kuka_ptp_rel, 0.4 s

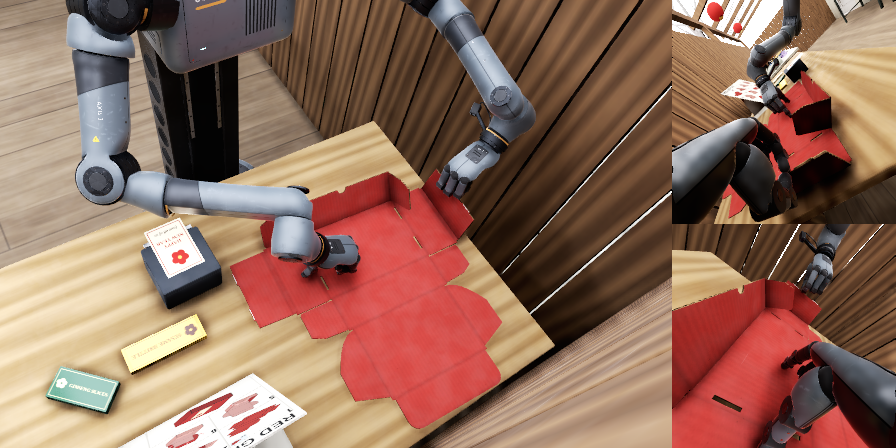R joints 30 29 -44 97 59 -60 -30, 529 3 14, 3 5 -100, 24 97 6, 72, tips 16 -17 118, 28 99 125, 6 44 75, -13 40 67. L joints 19 64 -21 92 111 -69 -81, 535 307 79, 16 -18 -97, -7 98 -19, 0, tips 18 -29 107, 24 -44 106, 6 -44 71, -13 -41 63. Torso joints 657. Base. Camera 891 -428 1055, -36 40 -84, 56 81 14

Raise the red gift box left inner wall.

R: GRIP(57.8)
L: PTP_REL {A1 1.31, A2 2.17, A3 -2.89, A4 7.19, A5 -5.84, A6 2.62, A7 8.05}
L: GRIP(0.2)
L: SET_thumb({thumb_x -0.6, thumb_y -2.0, thumb_z -0.9})
